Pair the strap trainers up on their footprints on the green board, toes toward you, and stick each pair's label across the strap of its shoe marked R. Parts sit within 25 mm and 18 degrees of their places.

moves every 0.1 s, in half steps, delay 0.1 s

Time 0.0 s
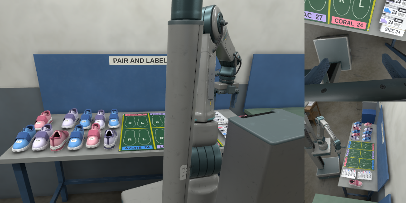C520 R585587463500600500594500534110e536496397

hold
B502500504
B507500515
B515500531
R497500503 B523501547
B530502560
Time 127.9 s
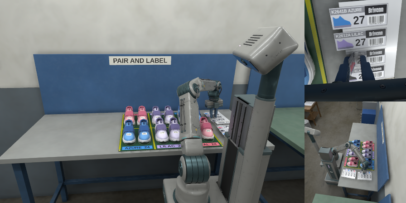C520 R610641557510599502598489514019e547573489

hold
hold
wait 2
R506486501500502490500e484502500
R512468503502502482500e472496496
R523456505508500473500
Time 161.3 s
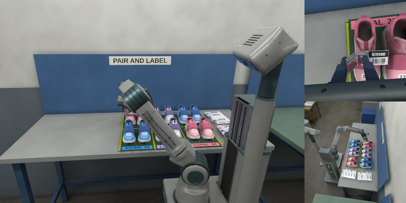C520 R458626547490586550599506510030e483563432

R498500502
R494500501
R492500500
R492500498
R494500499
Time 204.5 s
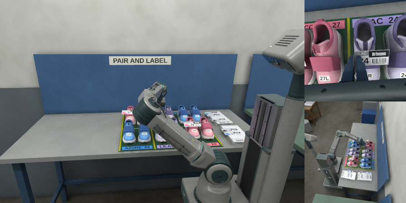C520 R504628550488585551599506513004e494577434

hold
R500502500
hold
hold
hold
R500502502
hold
R500504502
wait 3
R500498500
R500492498
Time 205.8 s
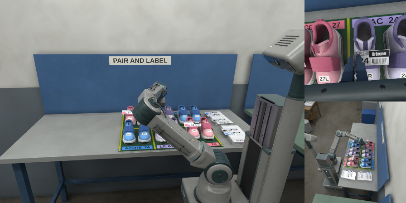C520 R504628550489585551599506513004e494578434

R500490498
R500494498
hold
hold
R500500500500500500526
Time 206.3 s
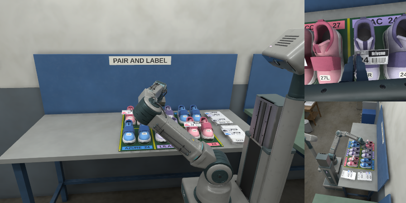C520 R504627550489585551599506513004e494577433

hold
hold
hold
R498498500500500500518
hold
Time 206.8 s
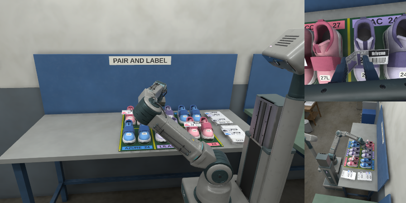C520 R504627550489585551599506513030e494577433

R496500499
R494500499
R492500498
R492500500e492508498
R494500501
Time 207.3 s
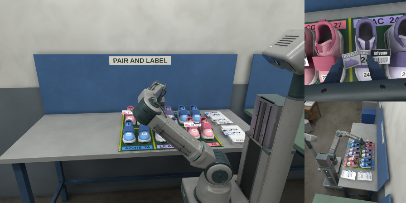C520 R503627550489585551599506513048e494577433

R494500501
R500500498500500500518
R510500500
R516500502
hold
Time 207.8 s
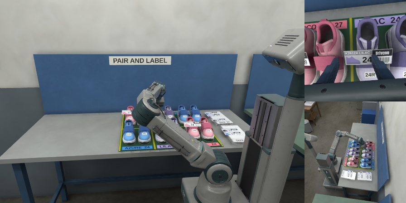C520 R503627550489585551599506513066e493578433

hold
hold
hold
hold
R504472501
R514446503498500500500
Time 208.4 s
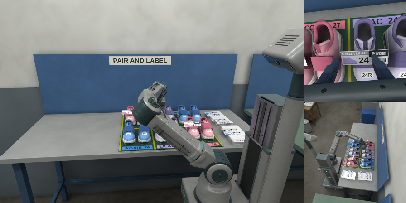C520 R504627550489585551599506513066e494577433

R547436510495500497500e525478526
R582448520490500492500e534478551
R611470527484500488500e540480570
R627488528482502488500e545484582
R632500532480502487500e548492587
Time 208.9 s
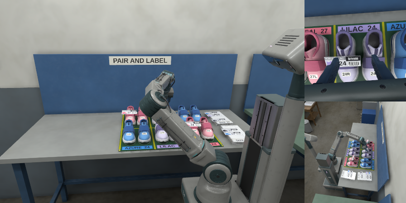C520 R522614554494590543599501512066e501572442

R634502532480502487500e554498590
R634500532480500487500e558502591
R635500530480500487500e562508590
R633500530480502487500e566514590
R632500532482502488500e573518588
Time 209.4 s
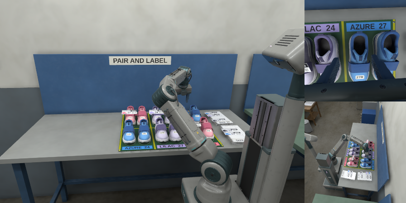C520 R555615562505596527599492512066e514572465

R632500532483502486500e579522587
R632500532481500485500e588528585
R632500532480500487500e598534583
R630506531482502488500e605538579
R613532533486502489500e592546568
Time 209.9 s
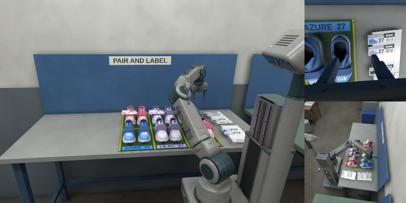C520 R589615570516598510598483513066e535578487

R586560536490500492500e570552554
R549568529493500494500e537544537
R520554519e510530521
R502530509
hold
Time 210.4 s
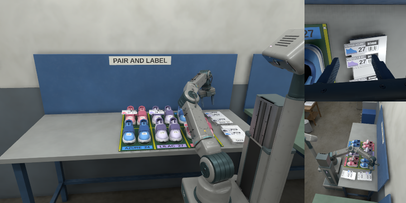C520 R604628577521598503597479514066e550589500

hold
R498498500
hold
R504516501
R512548503500500502500
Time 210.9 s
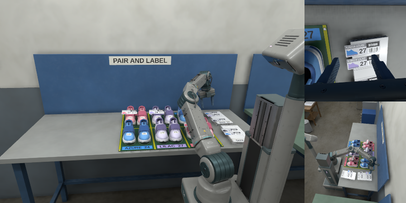C520 R604629577521598503597479514066e550589500

R516570503
R516570503
R514546501
R516520502
R516494502
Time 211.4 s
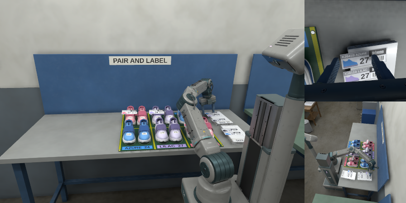C520 R608642578520598503597480514066e549593502

R512480501
R512474501e514498501
R514474501e516500503
R516480502
R518482502
